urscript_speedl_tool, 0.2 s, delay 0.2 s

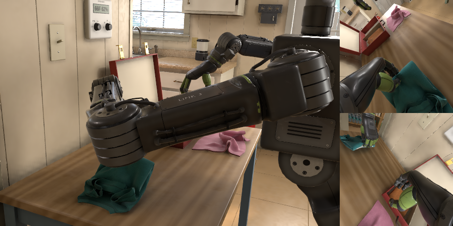R 104 261 1118, 0 100 0, -100 0 -4, 40, tips 15 20 124, 21 74 125, 4 74 125, -13 75 122, -27 76 109. L -103 379 854, -5 99 -13, -41 -14 -90, 0, tips 17 -43 121, 22 -60 125, 4 -57 124, -13 -55 122, -27 -56 109. Base. Camera 461, 1 27 96, 100 -4 0

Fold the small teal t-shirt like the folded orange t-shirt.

speedl(in_tool([0.000, 0.000, 0.000, 0.00, 0.00, 0.00]), a=5) # right
rq_move(150) # right
set_thumb([0.000, 0.000, 0.000]) # right
set_index([0.000, 0.000, 0.000]) # right
set_middle([0.000, 0.000, 0.000]) # right
set_ring([0.000, 0.000, 0.000]) # right
set_little([0.000, 0.000, 0.000]) # right
speedl(in_tool([0.002, 0.044, -0.071, 0.00, 0.00, 0.00]), a=5) # left
rq_move(255) # left
set_thumb([0.000, 0.000, 0.000]) # left
set_index([-0.001, 0.005, 0.002]) # left
set_middle([0.000, 0.000, 0.000]) # left
set_ring([0.000, 0.000, 0.000]) # left
set_little([0.000, 0.005, 0.000]) # left
set_base([0.000, 0.000, 0.00])
